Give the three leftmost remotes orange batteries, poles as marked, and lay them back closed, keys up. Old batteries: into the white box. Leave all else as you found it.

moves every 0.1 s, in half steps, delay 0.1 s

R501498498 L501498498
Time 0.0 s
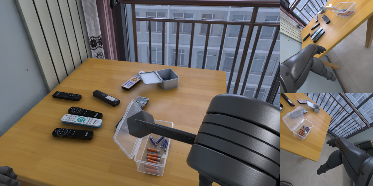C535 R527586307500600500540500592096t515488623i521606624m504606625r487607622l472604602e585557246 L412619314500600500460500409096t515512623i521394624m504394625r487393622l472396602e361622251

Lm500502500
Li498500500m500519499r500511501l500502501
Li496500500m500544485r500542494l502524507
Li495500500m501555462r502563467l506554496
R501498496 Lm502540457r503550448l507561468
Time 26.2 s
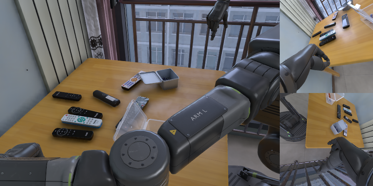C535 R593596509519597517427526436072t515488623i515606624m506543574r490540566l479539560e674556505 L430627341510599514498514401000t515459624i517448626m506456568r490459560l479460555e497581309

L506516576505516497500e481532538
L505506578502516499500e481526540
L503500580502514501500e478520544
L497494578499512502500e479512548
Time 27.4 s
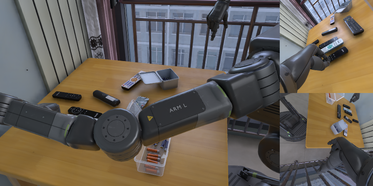C535 R593596509520597517427526436072t515488623i515606624m506543574r490540566l479539560e674556505 L426626382509599506481507402000t515459624i517447626m506456568r490459560l479460555e486585333

L485474531493496509500
L489476526496496507500
L492478521496496507500
L494482515
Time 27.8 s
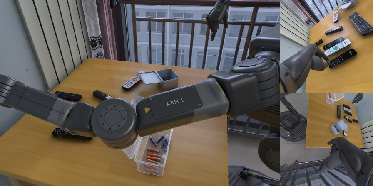C535 R593596509520597517427526436072t515488623i515606624m506543574r490540566l479539560e674556505 L422621389503600502484502401000t515459624i517448626m506456568r490459560l479460555e484583339

L497486510
L499492504499500502500
L502496501
hold
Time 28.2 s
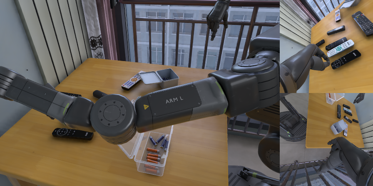C535 R593596509520597517427526436072t515488623i515606624m506543574r490540566l479539560e674556505 L421619391500600500485500401000t515459624i517448626m506456568r490459560l479460555e484581341

hold
hold
L502500501t500499499i500500499
L502504501t500512501i499488502m500500503r500500502l500500502
L502506501t499525501i498475501m500500505r500502503l501502503
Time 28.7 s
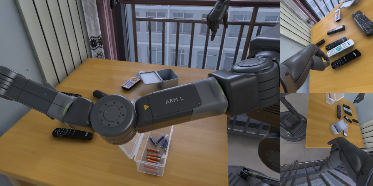C535 R593596509520597517427526436072t515488623i515606624m506543574r490540566l479539560e674556505 L421619391500600500485500401000t515459624i517447626m506456568r490459560l479460555e484582340

L502506501t500527500i499473500m500500505r500502504l501502503
L502506499i499482498m500500502l500501502
L504506499m500500501
L504506499t500502500m500500501r500499501l500499501
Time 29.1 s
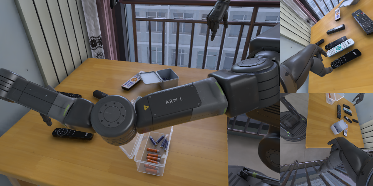C535 R593596509520597517427526436072t515488623i515606624m506543574r490540566l479539560e674556505 L420621391500600500485500401032t515486624i515420626m506456573r491461564l479462558e484582341

L502506501i499500500
L502506501i500501500r499499501
L502506501
L502506499
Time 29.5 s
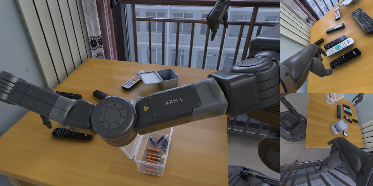C535 R593596509520597517427526436072t515488623i515606624m506543574r490540566l479539560e674556505 L421623391500600500485500401035t515488624i515419625m506456574r490460565l479461559e484583340

L502506499t500499500i500501500
L504506501
L502506501
L502506501
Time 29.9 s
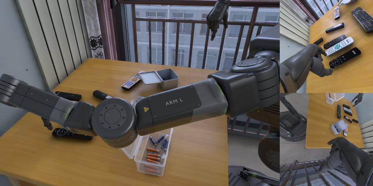C535 R593596509520597517427526436072t515488623i515606624m506543574r490540566l479539560e674556505 L421624391500600500485500401034t515487624i515419625m506456574r490460566l479461559e484584340

L502506499
L504506499
L502506499
L502506501
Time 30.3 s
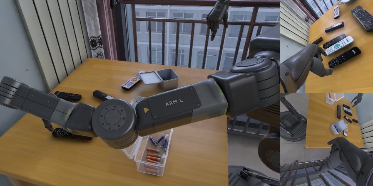C535 R593596509520597517427526436072t515488623i515606624m506543574r490540566l479539560e674556505 L421627391500600500485500401034t515487624i515420625m506456574r490460566l479461559e484585340

L502506501
hold
hold
hold
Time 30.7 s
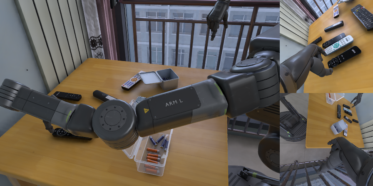C535 R593596509520597517427526436072t515488623i515606624m506543574r490540566l479539560e674556505 L421628391500600500485500401034t515487624i515420625m506456574r490460566l479461559e484585341

hold
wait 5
L502512499e501500498
L501528498
L499534498
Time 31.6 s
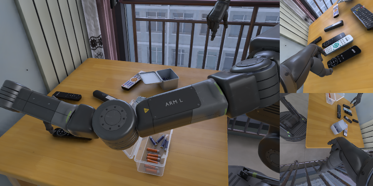C535 R593596509520597517427526436072t515488623i515606624m506543574r490540566l479539560e674556505 L420630391500600500485500401034t515487624i515420625m506456574r490460566l479461559e484585340

L500532500
L502528501
L504526499
L504516501
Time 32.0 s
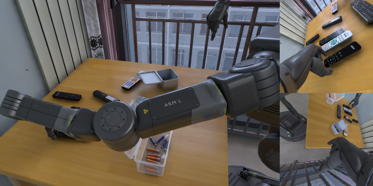C535 R593596509520597517427526436072t515488623i515606624m506543574r490540566l479539560e674556505 L420638391500600500485500401034t515487624i515420625m506456574r490460566l479461559e485588341

L502504501
hold
hold
Lt500497500i500503500
Lt500495500i500505500
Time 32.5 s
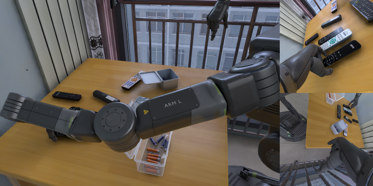C535 R593596509520597517427526436072t515488623i515606624m506543574r490540566l479539560e674556505 L420639391500600500485500401033t515486624i515420625m506456574r490460566l479461559e485589342

Li500505500
Lt500496500i500505500
Lt500496500i500505500
Lt500496500i500505500
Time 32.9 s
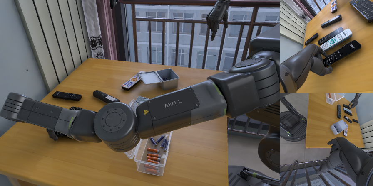C535 R593596509520597517427526436072t515488623i515606624m506543574r490540566l479539560e674556505 L420639391500600500485500401024t515481624i515427625m506456574r490460566l479461559e485589342

Lt500496500i500505500
Lt500496500i500505500
Lt500499500i500501500
Lt500497499i500505499m500500499r500500499
Lt500495499i500506499m500500497r500500497l500500498
Lt500494499i500507499
Li501506499m500500497r500500497l501500497
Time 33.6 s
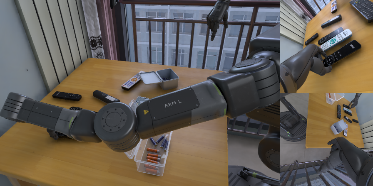C535 R593596509520597517427526436072t515488623i515606624m506543574r490540566l479539560e674556505 L420639391500600500485500401020t515478624i515431626m506456573r490460565l479461559e485589342

Lm500500497r500500497
Lm500500497l501499498
Lm500500497r500499498
L502488499
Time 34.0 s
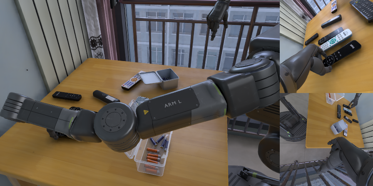C535 R593596509520597517427526436072t515488623i515606624m506543574r490540566l479539560e674556505 L420639391500600500485500401020t515478624i515431626m506456569r490460561l479461556e485589342

L504474499499500496500
L506458500498500491500
L513444499497500489500
L519434497497500487500
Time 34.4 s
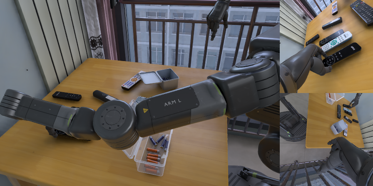C535 R593596509520597517427526436072t515488623i515606624m506543574r490540566l479539560e674556505 L421633391504600499485500401020t515478624i515431626m506456567r490459560l479460555e484586344

L526428495498500485500
L535430495497500482500r500499499l500500499
L543432493497500481500
L552438491498500477500
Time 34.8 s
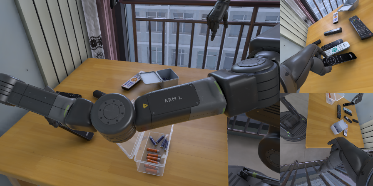C535 R593596509520597517427526436072t515488623i515606624m506543574r490540566l479539560e674556505 L427620390515599497485500401020t515478624i515431626m506456567r490459560l479460554e483581342

L559446489497500474500e504486472
L565458491495500472500e507492469
L569466490495500472500
L563468490495500474500
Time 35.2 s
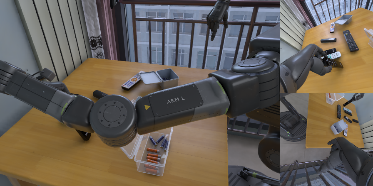C535 R593596509520597517427526436072t515488623i515606624m506543574r490540566l479539560e674556505 L437611388530595495485500401020t515478624i515431626m506456567r490458560l479460554e484580337

L550460491498500479500
L541446495498500483500
L533436494499500489500
L543440495499500489500
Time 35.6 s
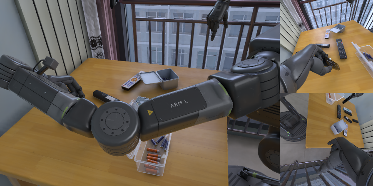C535 R593596509520597517427526436072t515488623i515606624m506543574r490540566l479539560e674556505 L449601387545589493485500401020t515478624i515431626m506456567r490458560l479460554e486579331

L563456490498500483500
L563474490497500482500
L535488493
L511496499
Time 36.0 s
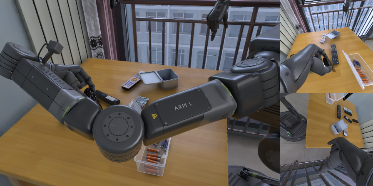C535 R593596509520597517427526436072t515488623i515606624m506543574r490540566l479539560e674556505 L460593385553584491485500401020t515478624i515431626m506456567r490458560l479460554e488578325

hold
L502498501
L507496506501504502500t502492499i501507498
L517488542503520511500t502487498i501512497
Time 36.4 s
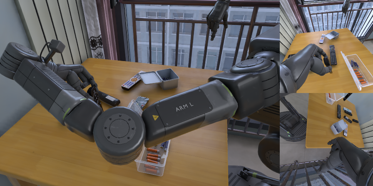C535 R593596509520597517427526436072t515488623i515606624m506543574r490540566l479539560e674556505 L460593385554584491485500401020t515478624i515431626m506456567r490458560l479460554e488578325

L531478583506536522500t502482496i502517495m500499498r500499498l500499499
L541474609509548529500t502482496m500500497l500499498
L543474607512548530500t502481495i503517495m500500497r500499498e479488585
L542474605515548527500m500499498r500499498l500499498e483474585
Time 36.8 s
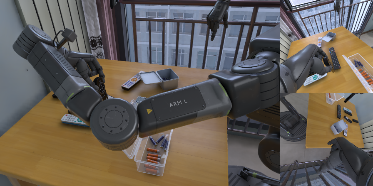C535 R593596510520597517427526436072t515488623i515606624m506543574r490540566l479539560e674556505 L465590401537592484460500408019t516477624i515432625m506456565r490458558l478459553e483578341

L540472602518548526500e490470580
L541476600520548524500e493474585
L541478600523548523500e497476586
L544480597523548521500t501482496i502518495m500500499e503476580
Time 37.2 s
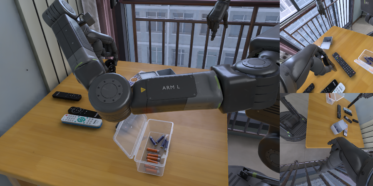C535 R593596509520597517427526436072t515488623i515606624m506543574r490540566l479539560e674556505 L472586420516598486434500425019t516477624i516431625m506455563r490457556l478458551e482574354

L547480592524548519500e507474574
L551482585526548518500e509480567
L555488579527548514500
L558492574530548510500
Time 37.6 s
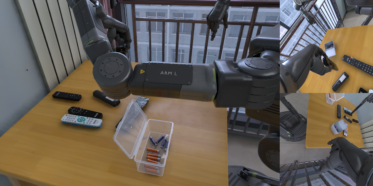C535 R593596510520597517427526436072t515488623i515606624m506543574r490540566l479539560e674556505 L482583442499600502410500455019t516477624i515432625m506455563r490457556l478458551e483569372

L563494571531548508500
L567498564531548507500
L572502561532548505500
L576504554531548500500e517514544
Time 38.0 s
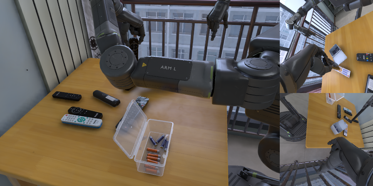C535 R593596510520597517427526436072t515488623i515606624m506543574r490540566l479539560e674556505 L493582456497598522401500485019t516477624i515432625m506455562r490457556l478458551e486570381

L579508551532550498500
L583512546532550496500
L588514543531548494500
L593516540530548490500
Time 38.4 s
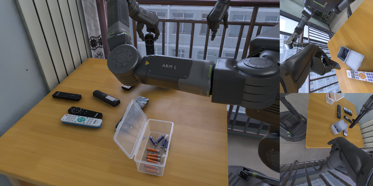C535 R594596510520597517427526436072t515488623i515606624m506543574r490540566l479539560e674556505 L509584468508591542402500519019t516477624i515432625m506455562r490457556l478458551e489574390

L594518536528548487500
L596522535529548485500e534532549
L597522533528548483500e540528552
L599522533524548480500e543520555
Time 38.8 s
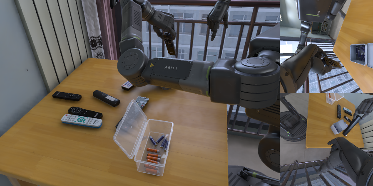C535 R594596510520597517427526436072t515488623i515606624m506543574r490540566l479539560e674556505 L529587477532579552414500551019t516477624i515432625m506455562r490457556l478458551e495582400

L596522535522550479500e544502558
L596522537521548477500e553494562
L590520535518544478500e565498566
L559512520512528485500
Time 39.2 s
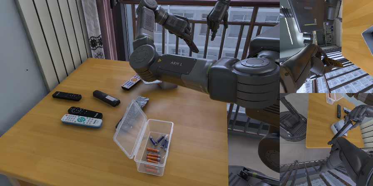C535 R594596510520597517427526436072t515488623i515606624m506543574r490540566l479539560e674556505 L551592485560564548437501578019t516477624i515432625m506455562r490457556l478458551e505583412

L524504504506512493500t500482495
hold
hold
hold
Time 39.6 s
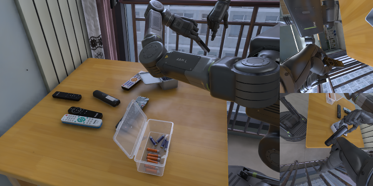C535 R594596510520597517427526436072t515488623i515606624m506543574r490540566l479539560e674556505 L559594488570557543448501585019t516477624i515432625m506455562r490457556l478458551e511584417

hold
hold
L497498497
hold
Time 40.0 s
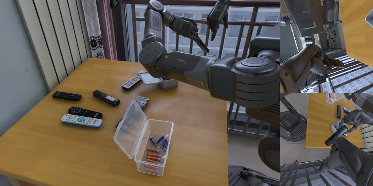C535 R594596510520597517427526436072t515488623i515606624m506543574r490540566l479539560e674556505 L559594488570557543448501585019t515477624i515432625m506455562r490457556l478458551e511584417

hold
hold
B499501501
B493505508
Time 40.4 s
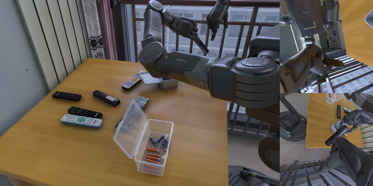C535 R594596510520597517427526436072t515488623i515606624m506543574r490540566l479539560e674556505 L558594488570557543448501585019t515477624i515432625m506455562r490457556l478458551e511584417

B481512521
B467520535
L500492485502500501500 B457527545
B452530549
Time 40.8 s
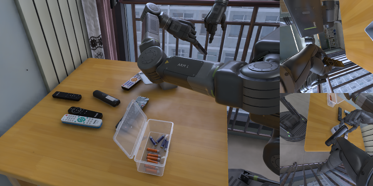C535 R588597501519597517431525432072t515488623i515606624m506543574r490540566l479539560e668556500 L554594477568557546443501582019t515477624i515432625m506455562r490457556l478458551e510584402

L501498496 B453529549
B459525544
B469519533
B483511518
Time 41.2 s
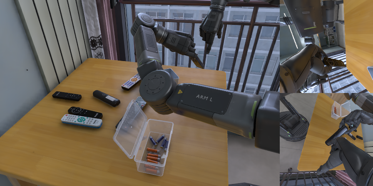C535 R576596472516597521441526423072t515488623i515606624m506543574r490540566l479539560e655556483 L545593443560557556432500574019t515477624i515432625m506455562r490457556l478458551e512584366

hold
hold
hold
hold
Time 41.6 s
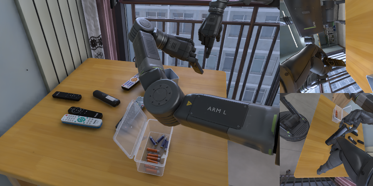C535 R573597467516597521444526422072t515488623i515606624m506543574r490540566l479539560e652556480 L544594437559557557430501571019t515477624i515432625m506455562r490457556l478458551e514584358

hold
hold
hold
hold
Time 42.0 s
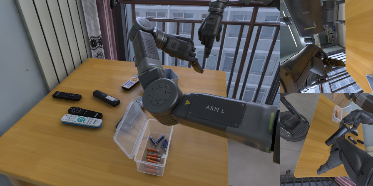C535 R573596466515597521443526422072t515488623i515606624m506543574r490540566l479539560e652556480 L544594437559557557430500571019t515477624i515432625m506455562r490457556l478458551e513584357

hold
hold
L496534493500502500500
L489572489
